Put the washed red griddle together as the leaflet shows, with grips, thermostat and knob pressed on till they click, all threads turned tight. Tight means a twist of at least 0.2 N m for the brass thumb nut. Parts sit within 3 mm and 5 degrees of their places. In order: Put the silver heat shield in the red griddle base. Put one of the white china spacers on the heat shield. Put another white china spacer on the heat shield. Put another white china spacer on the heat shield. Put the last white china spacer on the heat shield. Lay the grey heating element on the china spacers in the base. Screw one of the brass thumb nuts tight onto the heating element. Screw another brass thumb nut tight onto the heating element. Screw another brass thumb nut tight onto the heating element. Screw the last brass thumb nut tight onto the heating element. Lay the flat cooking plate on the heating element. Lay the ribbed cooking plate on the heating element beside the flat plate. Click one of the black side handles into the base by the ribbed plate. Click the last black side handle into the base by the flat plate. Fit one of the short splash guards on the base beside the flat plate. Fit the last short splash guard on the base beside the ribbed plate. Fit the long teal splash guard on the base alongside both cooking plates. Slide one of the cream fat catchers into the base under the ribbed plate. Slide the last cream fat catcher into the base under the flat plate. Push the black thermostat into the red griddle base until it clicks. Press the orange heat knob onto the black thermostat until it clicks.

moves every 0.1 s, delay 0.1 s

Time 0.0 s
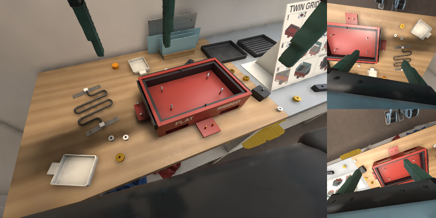C555 R560532297501600500403501477110e624484253 L487535309501600500403501476110e421495271 E486555

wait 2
R502500501500501500500
R505500502500503501500
R508500502501504502500
R511500503501505503500e509508493
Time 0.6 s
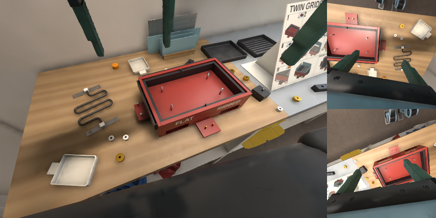C555 R562532298500600500402500479110e625485253 L487535309501600500403501476110e421495271 E486555

R513501504501507504500e511510492
R516501505501509504500e513513492
R518503505501510504500e514516492
R519504505500510505500e515519492
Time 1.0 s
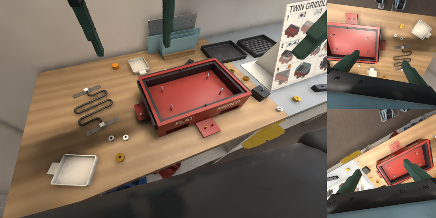C555 R568533300494600502401494491110e630490250 L487535309501600500403501476110e421495271 E486555

R520506505500510506500e517523492
R520508506500511507500e517526493
R519511506499512507500e517528495
R517514506498511508500e516530497
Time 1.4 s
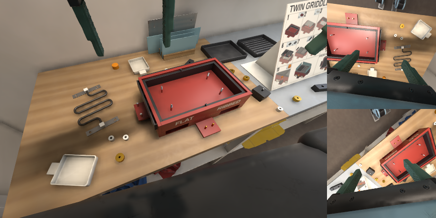C555 R577535302484599504402484508110e637500247 L487535309501600500403501476110e421495271 E486555

R515516507498510508500e514533500
R512518508497509508500e512535504
R507520509496509507500e510535508
R503521510496507507500e507535513
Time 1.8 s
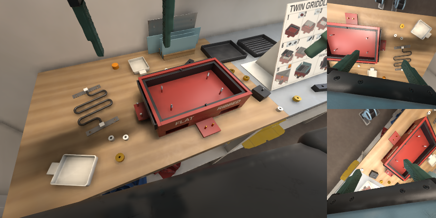C555 R583543305472596503407472524110e643515247 L487535309501600500403501476110e421495271 E486555

R498522510495506506500e505535516
R492522511495504505500e501532521
R487522512495503504500e499531524
R483520512495502503500
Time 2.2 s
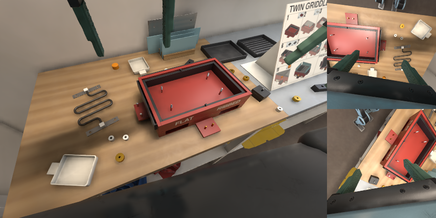C555 R581553310464593499412466534110e645530254 L486535309501600500403501476110e421495271 E486555

R479518512496500502500e492524530 Le500500500
R476517511496499500500e490518531
R472514511497499498500e486514534
R471513510497498496500e483509535
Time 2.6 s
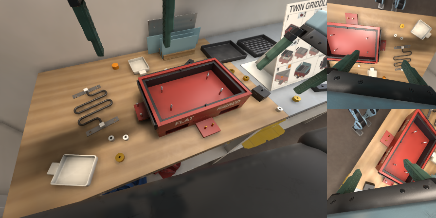C555 R572561315462592492413467536110e642541267 L487535309501600500403501476110e421495271 E486555

R472510509498497495500e482505533
R473508509500497494500e482500530
R474507507501497493500e480496529
R475504506501498493500e481493526
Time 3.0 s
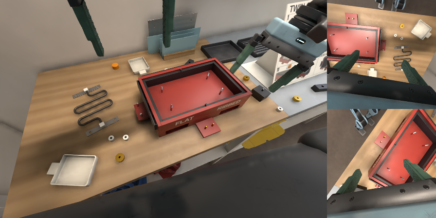C555 R561565318469594489410474534110e634543281 L487535309501600500403501476110e421495271 E486555

R478503506502498492500e480489524
R480502506503498491500e482488521
R483501505503499492500e482486518
R485501504504499492500e482485516
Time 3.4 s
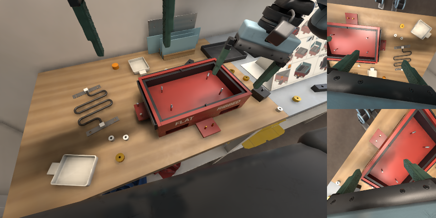C555 R550567321483598491406486530110e625539292 L487535309501600500403501476110e421495271 E486555

R488500504504499492500e485486513
R490499503504499493500e486487511
R492499503503500494500e489488509
R494499503503500495500e489489506
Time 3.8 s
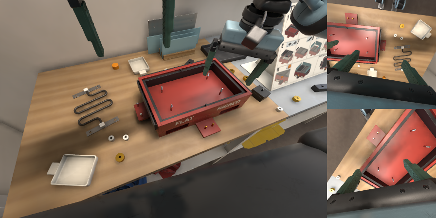C555 R545567323494600496404495528110e618533298 L487535309501600500403501476110e421495271 E486555

R496499503503500496500e492493505
R497499502502500497500e494493503
R498499501501500498500
hold
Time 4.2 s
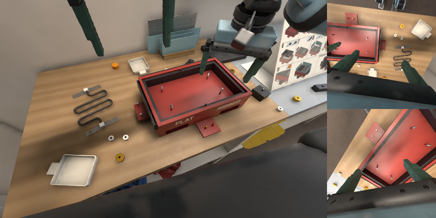C555 R543566324500600500404500528110e614528301 L487535309501600500403501476110e421495271 E486555

hold
hold
L496496514
L491492530
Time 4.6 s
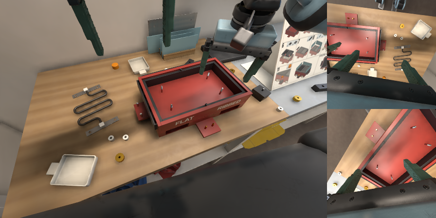C555 R543566324500600500404500528110e614528301 L486534309501600500403501476110e421495271 E486555

L488490540
L488489543500500501500e522502507
L490490536e523500505
L493492525
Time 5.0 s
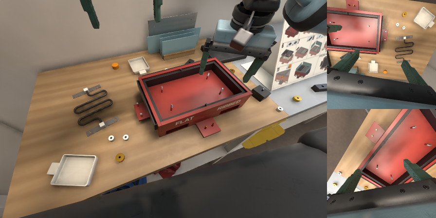C555 R543566324500600500404500528110e614528301 L481530326500600499403500475110e428497274 E486555

L496497512
L498499504
hold
hold
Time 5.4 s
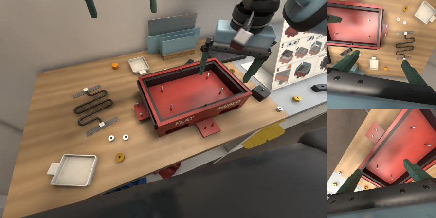C555 R543566324500600500404500528110e614528301 L479529331500600500403500476110e433498275 E486555

B500500501
B504504509
B509511524
B515519540
L495501502 B520526553
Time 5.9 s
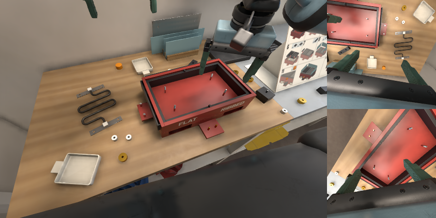C555 R542566324500600500404500528110e612528301 L479529331500600500403500476110e432498275 E486555

B523530562
B525532567
B524531566
B522529561
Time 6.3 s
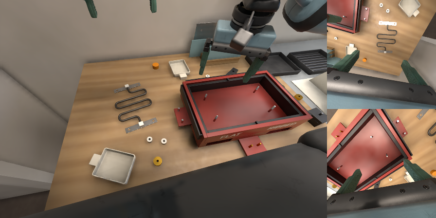C555 R543566324500600500404500528110e614528301 L479529331500600500403500475110e433498275 E486555

B518524550
B514518537
B507509521
hold
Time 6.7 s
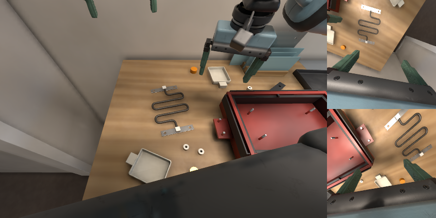C555 R543566324501600500404501528110e614528300 L480529331501600500403501476110e434498275 E486555

hold
hold
hold
hold
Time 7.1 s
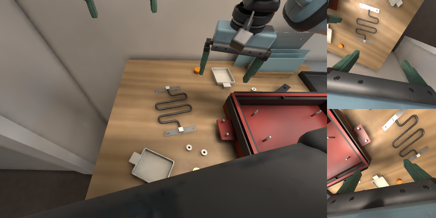C555 R543566324500600500404500528110e613528301 L480529331500600500403500476110e432498275 E486555

hold
hold
hold
hold
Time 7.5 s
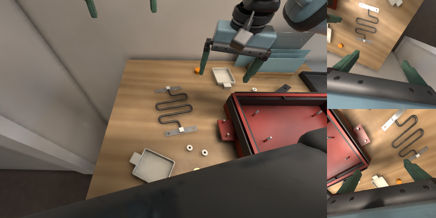C555 R543566324500600500404500528110e614528301 L479529331500600500403500476110e433498275 E486555

R507500507501504500460
R514499515503508500460
R521499523504512500460
R526499528505515500460
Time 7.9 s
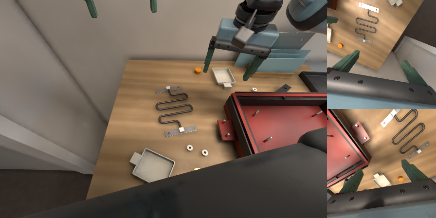C555 R545566326500600501405500532100e615529300 L480529331500600500403500476110e433498275 E486555

R528499530506516500460
R528499530506516500462
R529499531506517500500
R529499531506517500500
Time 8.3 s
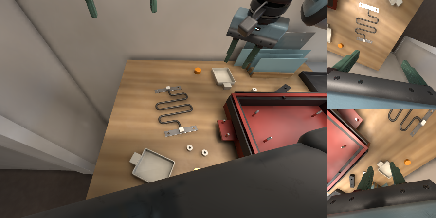C555 R558566340502600510416496555035e620530296 L480529331500600500403500476110e433498275 E486555

R529499530507516500500e506499494
R529498530507516500500e505499495
R529498530506517500500e502500498
R529499531506517500500
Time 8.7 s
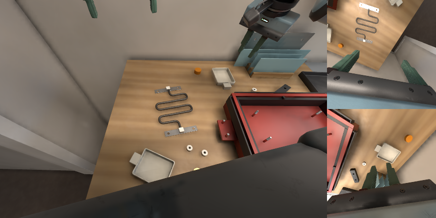C555 R571565353505598518433490573026e623530294 L480529331500600500403500476110e433498275 E486555

R528498531506516500500
R529499530506516500500
R529499530506516500500
R529498530506517500500e495498504
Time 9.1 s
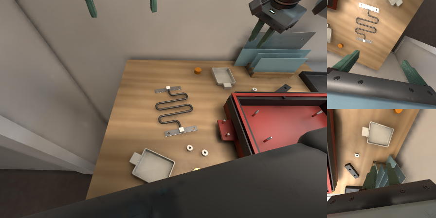C555 R584565367511596524453483587026e622531294 L480529331500600500403500476110e433498275 E486555

R529498531507517500500e494497505
R529498530507516500500e492496507
R529499530506516500500
R528498529506516500500
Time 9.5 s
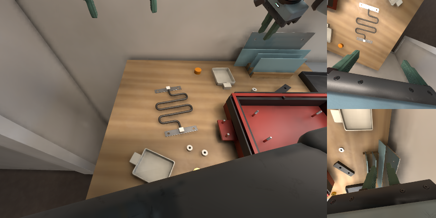C555 R597564380518594529477475594026e619530297 L480529331500600500403500476110e433498275 E486555

R525498526505514499500
R520498522505512499500
R514499515504508500500
R508499509503505500500
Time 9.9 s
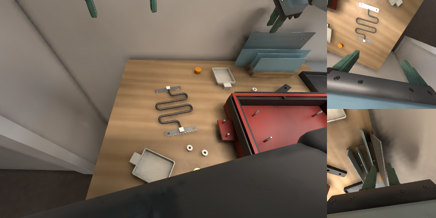C555 R607564390524592531495469595026e613529301 L480529331500600500403500476110e433498275 E486555

R504499504
hold
R500500501500500500500
hold
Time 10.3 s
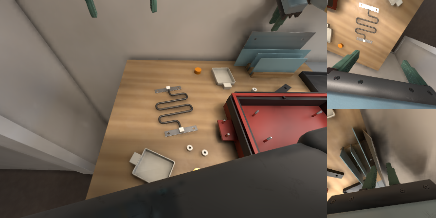C555 R611563394526591533502466594026e612529302 L480529331500600500403500476110e433498275 E486555

hold
R503509498499501500500
R505518498499502500500
R505520501
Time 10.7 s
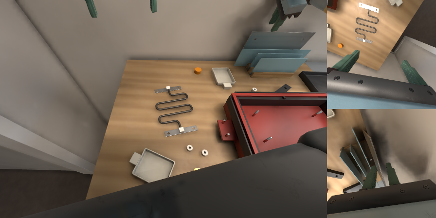C555 R611565394527591532502466594026e612530303 L480529331500600500403500476110e433498275 E486555

R502517504
R500510503
hold
hold
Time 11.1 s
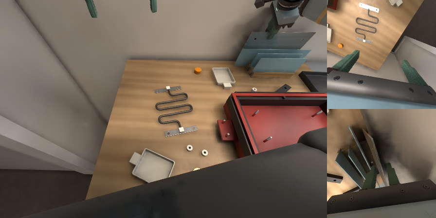C555 R613572394527591531503467594026e612533303 L480529331500600500403500476110e433498275 E486555

R500500499500500501474
hold
hold
hold
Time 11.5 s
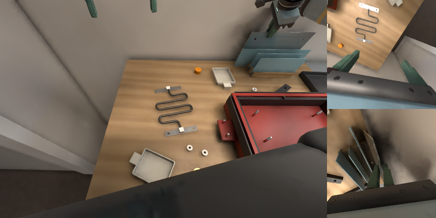C555 R612572394526591531504467594007e612533303 L480529331500600500403500476110e433498275 E486555

hold
hold
R500497505503501499500 L489506496
R501493506 L477512491
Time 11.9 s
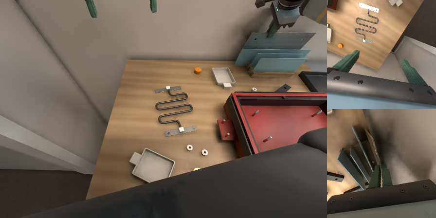C555 R612572394526592529503469595006e612533303 L479529331500600500403500476110e433498275 E486555

R501490505 L466516488
R500488503503501499500 L461519485e453506489
R499489499500501499500 L459520483e453506485
R499490497498501500500 L460520483
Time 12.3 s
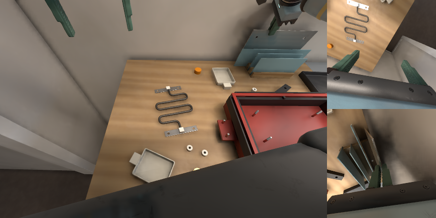C555 R613569394527592528503471596006e610532304 L464537325500600500403500476110e415500272 E486555

R499491495497501500500 L461519484
R499489493497501500500 L465517486
R499486491 L473513489
R499483490505501499500 L482509492
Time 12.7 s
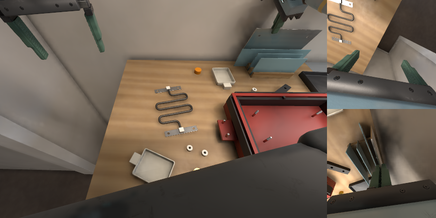C555 R612566390527594520504478598003e608530305 L448545318500600500403500475110e397505264 E486555

R500489487511500499500e532501478 L492504496
R497492485515500500500e537503471
R495495483518500500500
R494497482518500499500
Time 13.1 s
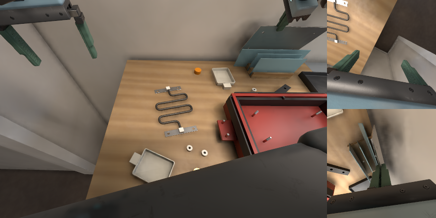C555 R611562385527589537504461592002e620530296 L445546316500600500403500476110e393507262 E486555

R493498483518500499500
R492500483518500500500
R492501482519500500500
R493500480519500500500
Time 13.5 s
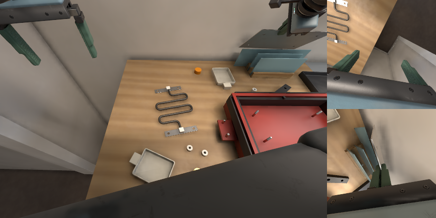C555 R608561377528575560504436577002e633535282 L445546316500600500403500476110e393507262 E486555

R492498479518500499500
R491493477517499499500
R489479475510492500500
R488465474503485500500
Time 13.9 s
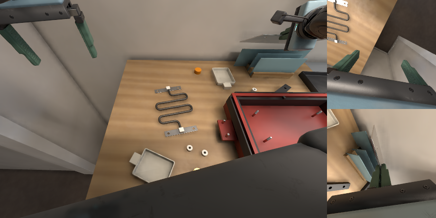C555 R605559367526557578502419558002e640538270 L445546316500600500403500476110e393507262 E486555

R485462474501482500500
R482469475501482499500
R479476476501481499500
R477481477501481499500
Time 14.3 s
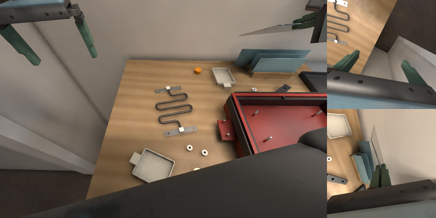C555 R597544356504556583487418556002e645538259 L445546316500600500403500476110e393507262 E486555

R476485478500482499500
R475488479500481499500
R474491480501481500500
R474492480501482500500
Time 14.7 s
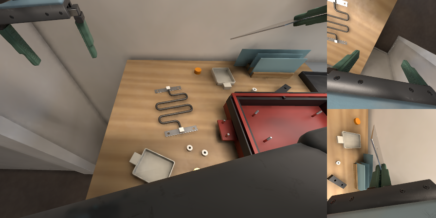C555 R588539347483556581473418551002e646539253 L445546316500600500403500476110e393507262 E486555

R474493481501482500500e502503497
R474494482501481500500e500503499
R474495482501481500500e500502500
R474496482501482500500 L500500500
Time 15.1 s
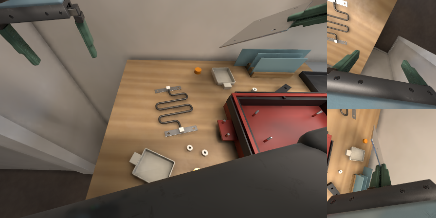C555 R575536338458556571459418540002e647540251 L445546316500600500403500476110e393507262 E486555

R474496483501482500500
R474495484501482500500
R475495486501482500500
R476495486501482500500
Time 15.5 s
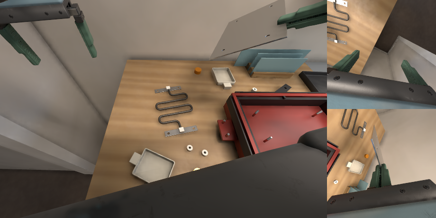C555 R563534331440556557449418527002e646539252 L445546316500600500403500476110e393506262 E486555

R477495487501482500500
R477495488501482500500
R478495490500482500500
R479494491500482500500
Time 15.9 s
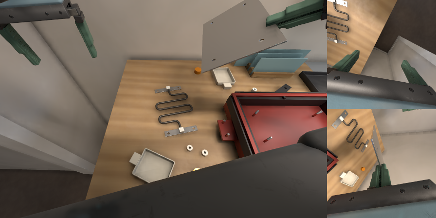C555 R554533326427556540444418513002e645537258 L445546316500600500403500476110e393507262 E486555

R480493493501481500500
R481492495501481501500
R483492496500482501500e490491520
R484492498501483500500e488489522
